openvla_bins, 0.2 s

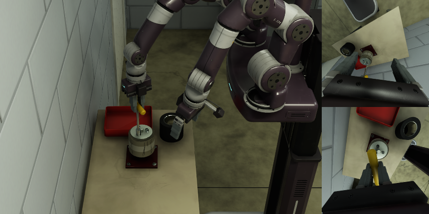R -84 -1 1795, 0 79 62, 87 -31 39, 19. L 77 60 1623, -18 63 76, -61 53 -59, 94. Base. Camera 1367, 0 -79 -61

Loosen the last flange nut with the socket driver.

128 122 124 127 124 126 0 128 128 128 128 128 128 255 128 128 128
